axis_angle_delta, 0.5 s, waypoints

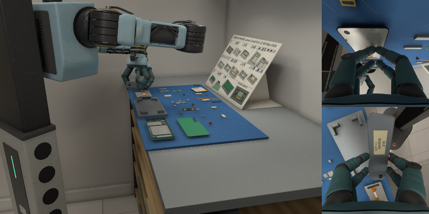R 327 -89 97, -23 -12 -97, -53 85 2, 32, tips 19 -19 130, 19 29 131, -19 32 133, -19 -21 131. L 499 19 42, -40 -50 -76, 77 -63 1, 0, tips 18 8 130, 19 -6 129, -19 -8 131, -19 9 131. Base. Camera -467 -881 401, 72 60 -33, 64 -77 -1

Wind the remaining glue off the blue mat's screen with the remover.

right position: 4.2 8.4 -0.5; rotation: 0.78 0.58 -0.23 0.2; gripper: 1.7; thumb: 0.0 1.3 -0.5; index: 0.0 -1.9 -0.5; middle: 0.0 -0.9 -0.1; ring: 0.0 0.8 -0.2
left position: -0.1 0.0 -0.4; rotation: -0.01 0.99 0.16 0.1; gripper: 0.2; thumb: 0.0 0.1 0.1; index: 0.0 -0.3 0.2; middle: 0.0 0.0 0.0; ring: 0.0 0.0 0.0
base: 0.0 0.0 0.0
